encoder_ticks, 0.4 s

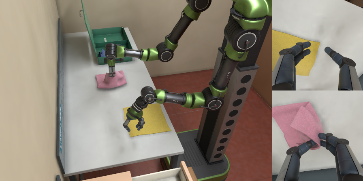R joints 5 21 82 -38 -99 -100, 589 -328 915, 0 4 -100, 5 100 4, 0, tips 0 -7 141, 12 10 144, -12 10 145. L joints -10 2 101 -15 -63 -158, 552 163 888, 5 1 -100, 98 17 5, 37, tips 0 28 146, 12 -27 147, -12 -27 147. Torso joints 698. Base. Camera 769 1068 1953, -19 -74 -65, -97 24 1
2107,2287,2980,1614,926,913,0,0,-7,141,12,10,144,-12,10,145,1930,2075,3196,1876,1334,250,37,0,28,146,12,-27,147,-12,-27,147,698,0,0,2048

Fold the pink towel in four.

2117,2285,2950,1628,955,926,0,0,15,128,12,-10,134,-12,-9,135,1931,2074,3197,1876,1334,250,37,0,28,146,12,-27,147,-12,-26,147,698,0,0,2048
